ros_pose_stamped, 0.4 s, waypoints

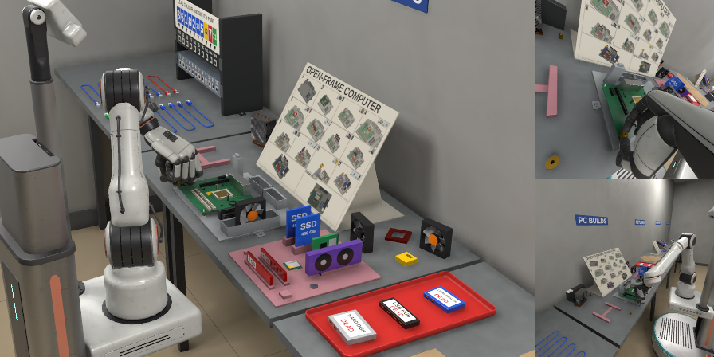R 388 381 821, 0 0 -100, 61 -80 0, 1, tips 21 50 155, 27 80 156, 9 63 99, -14 58 88, -31 58 80. Base. Camera -632 -1629 1888, 50 76 -42, 83 -55 0
pose: {position: {x: 0.3879, y: 0.3806, z: 0.8207}, orientation: {x: -0.947, y: -0.320, z: -0.002, w: 0.002}}
gripper: {position: 0.0007}
thumb: {thumb_x: 0.0211, thumb_y: 0.0495, thumb_z: 0.1547}
index: {index_x: 0.0268, index_y: 0.0797, index_z: 0.1558}
middle: {middle_x: 0.0090, middle_y: 0.0633, middle_z: 0.0993}
ring: {ring_x: -0.0141, ring_y: 0.0582, ring_z: 0.0884}
little: {little_x: -0.0308, little_y: 0.0581, little_z: 0.0795}
base: {forward: 0.0000, left: 0.0000, turn_left: 0.000}

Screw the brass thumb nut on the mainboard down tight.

pose: {position: {x: 0.3890, y: 0.3817, z: 0.8207}, orientation: {x: -0.947, y: -0.320, z: -0.002, w: 0.002}}
gripper: {position: 0.0072}
thumb: {thumb_x: 0.0253, thumb_y: 0.0450, thumb_z: 0.1547}
index: {index_x: 0.0251, index_y: 0.0855, index_z: 0.1563}
middle: {middle_x: 0.0090, middle_y: 0.0632, middle_z: 0.0985}
ring: {ring_x: -0.0142, ring_y: 0.0582, ring_z: 0.0885}
little: {little_x: -0.0304, little_y: 0.0582, little_z: 0.0796}
